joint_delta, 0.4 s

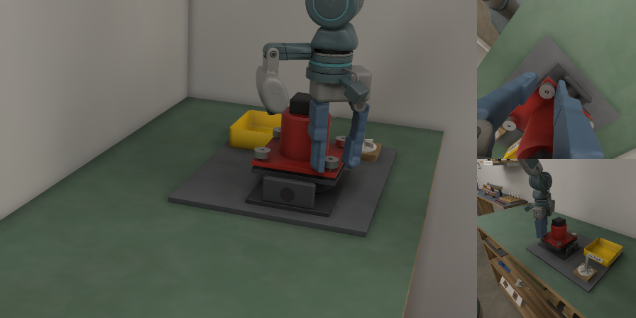R joints -18 36 110 0 34 62, 520 156 89, -1 0 -100, 70 71 0, 35. Torso joints 256. Camera 40 1086 488, 53 -77 -36, -82 -58 4

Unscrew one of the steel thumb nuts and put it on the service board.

R504503494495501717500
